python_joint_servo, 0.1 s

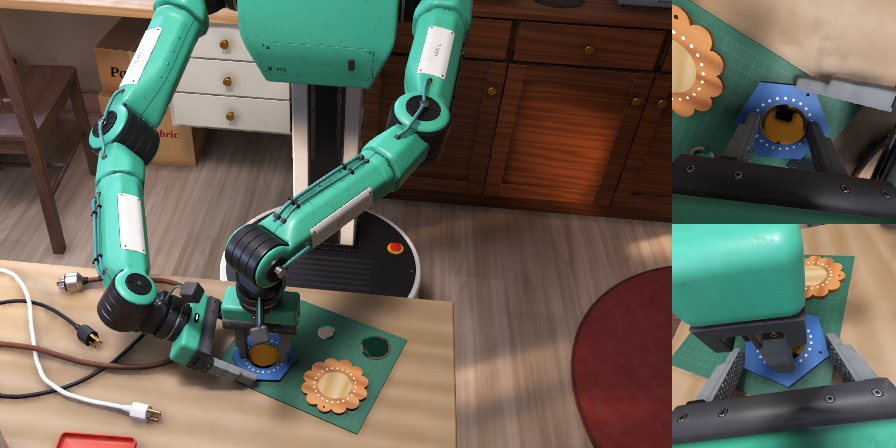R joints 65 12 -58 38 113 -75 95, 770 -26 19, -8 85 -53, 100 9 -1, 91. L joints 80 -3 -83 35 78 -86 38, 770 -5 21, 0 0 -100, 1 -100 0, 54. Torso joints 551. Camera 1494 163 919, -76 -6 -65, -10 99 2
right.servo_j([1.134, 0.206, -1.015, 0.662, 1.972, -1.304, 1.651])
right.gripper.move(0.091)
left.servo_j([1.393, -0.056, -1.446, 0.611, 1.359, -1.497, 0.670])
left.gripper.move(0.054)
torso.move(0.551)

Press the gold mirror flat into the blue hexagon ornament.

right.servo_j([1.135, 0.205, -1.015, 0.659, 1.972, -1.306, 1.651])
right.gripper.move(0.085)
left.servo_j([1.390, -0.041, -1.444, 0.625, 1.358, -1.499, 0.668])
